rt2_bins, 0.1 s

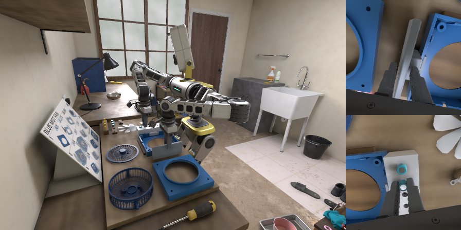R 354 65 95, 0 0 -100, 12 -99 0, 14. L 311 320 87, -1 0 -100, -2 -100 0, 24. Base. Camera 590 959 514, -40 -84 -36, -91 42 3

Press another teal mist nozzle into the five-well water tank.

0 128 128 126 128 128 128 255 128 128 128 128 128 128 199 128 128 128
